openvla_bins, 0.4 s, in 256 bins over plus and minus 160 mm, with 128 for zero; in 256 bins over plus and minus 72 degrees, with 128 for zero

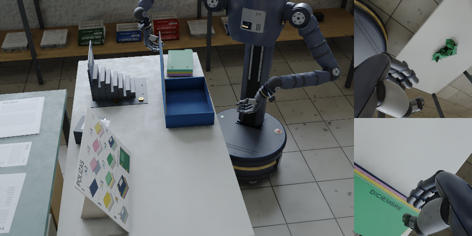R -90 -397 2349, 84 43 34, -54 64 54, 18, tips 15 30 124, 21 63 125, 4 63 125, -13 64 122, -28 65 110. L 323 -56 2171, -97 12 21, -22 -78 -59, 24, tips 15 -28 124, 21 -66 125, 4 -66 125, -12 -67 122, -28 -69 109. Base. Camera 2046, -2 -78 -62

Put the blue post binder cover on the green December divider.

81 139 77 137 109 142 48 128 128 128 128 128 128 128 128 128 128 128 128 128 128 128 128 128 128 128 128 128 64 128 128 128 128 128 128 128 128 128 128 128 128 128 128 128 128 128 128
